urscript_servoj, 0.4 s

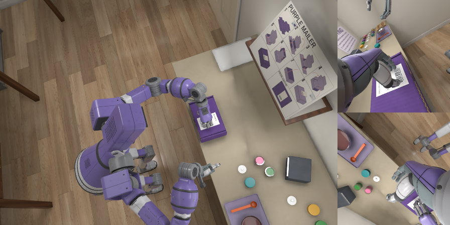R joints 126 66 -76 128 82 -88 -126, 507 -225 219, 87 13 -47, -46 -6 -88, 50, tips 15 14 124, 21 80 125, 3 80 126, -12 80 122. L joints 92 28 -46 86 86 -88 -39, 539 60 96, -6 0 -100, -7 100 0, 36, tips 15 -22 124, 21 -72 126, 4 -73 125, -13 -73 121. Torso joints 334. Base. Camera 436 -417 1599, -4 37 -93, 95 -28 -15
servoj([2.2063, 1.1550, -1.3261, 2.2414, 1.4249, -1.5329, -2.2030]) # right
rq_move(121) # right
set_thumb([0.015, 0.014, 0.124]) # right
set_index([0.021, 0.080, 0.125]) # right
set_middle([0.003, 0.080, 0.126]) # right
set_ring([-0.012, 0.080, 0.122]) # right
servoj([1.6060, 0.4966, -0.7991, 1.5055, 1.5072, -1.5287, -0.6794]) # left
rq_move(160) # left
set_thumb([0.015, -0.022, 0.124]) # left
set_index([0.021, -0.072, 0.126]) # left
set_middle([0.004, -0.073, 0.125]) # left
set_ring([-0.013, -0.073, 0.121]) # left
set_torso([0.334])
set_base([0.000, 0.000, 0.0000])

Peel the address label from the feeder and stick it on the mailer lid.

servoj([2.2054, 1.1539, -1.3271, 2.2405, 1.4233, -1.5325, -2.2026]) # right
set_index([0.021, 0.079, 0.125]) # right
set_middle([0.004, 0.080, 0.126]) # right
set_ring([-0.013, 0.079, 0.122]) # right
servoj([1.5644, 0.5191, -0.7976, 1.5604, 1.4999, -1.5122, -0.6628]) # left
rq_move(161) # left
